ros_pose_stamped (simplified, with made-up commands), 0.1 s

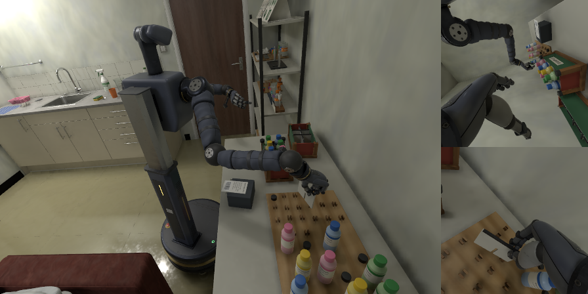R -109 -760 938, 0 0 -100, 61 -79 0, 0, tips 15 38 123, 24 51 125, 6 51 125, -10 40 58, -21 41 53. L 387 -333 1074, -4 -96 -28, 98 1 -18, 96, tips 15 12 123, 21 -106 124, 4 -106 125, -13 -107 122, -28 -104 102. Base. Camera -756 -765 1572, 73 42 -54, 42 -90 -13
right_pose: {position: {x: -0.1085, y: -0.7604, z: 0.9380}, orientation: {x: -0.947, y: -0.322, z: 0.000, w: 0.000}}
right_gripper: {position: 0.0000}
right_thumb: {thumb_x: 0.0151, thumb_y: 0.0382, thumb_z: 0.1230}
right_index: {index_x: 0.0237, index_y: 0.0511, index_z: 0.1251}
right_middle: {middle_x: 0.0063, middle_y: 0.0511, middle_z: 0.1253}
right_ring: {ring_x: -0.0096, ring_y: 0.0405, ring_z: 0.0585}
right_little: {little_x: -0.0214, little_y: 0.0405, little_z: 0.0531}
left_pose: {position: {x: 0.3867, y: -0.3330, z: 1.0740}, orientation: {x: 0.521, y: 0.608, z: -0.470, w: 0.372}}
left_gripper: {position: 0.0960}
left_thumb: {thumb_x: 0.0151, thumb_y: 0.0120, thumb_z: 0.1231}
left_index: {index_x: 0.0211, index_y: -0.1057, index_z: 0.1242}
left_middle: {middle_x: 0.0040, middle_y: -0.1062, middle_z: 0.1253}
left_ring: {ring_x: -0.0125, ring_y: -0.1069, ring_z: 0.1215}
left_little: {little_x: -0.0281, little_y: -0.1044, little_z: 0.1022}
base: {forward: 0.0000, left: 0.0000, turn_left: 0.000}

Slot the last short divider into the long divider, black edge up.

right_pose: {position: {x: -0.0592, y: -0.7737, z: 0.9484}, orientation: {x: -0.925, y: -0.379, z: -0.004, w: -0.002}}
right_thumb: {thumb_x: 0.0233, thumb_y: 0.0844, thumb_z: 0.0908}
right_index: {index_x: 0.0159, index_y: 0.0257, index_z: 0.1098}
right_middle: {middle_x: 0.0035, middle_y: 0.0255, middle_z: 0.1074}
right_ring: {ring_x: -0.0101, ring_y: 0.0414, ring_z: 0.0568}
right_little: {little_x: -0.0214, little_y: 0.0414, little_z: 0.0516}
left_pose: {position: {x: 0.3866, y: -0.3325, z: 1.0741}, orientation: {x: 0.521, y: 0.607, z: -0.470, w: 0.372}}
